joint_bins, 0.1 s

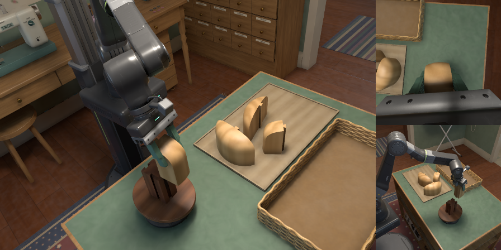R joints 25 36 70 11 55 -32, 605 -286 291, 35 1 -94, 5 -100 1, 52. Torso joints 504. Base. Camera 1012 -601 840, -53 51 -67, 77 62 -14

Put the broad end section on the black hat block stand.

129 128 129 128 126 128 97 128 128 128 128
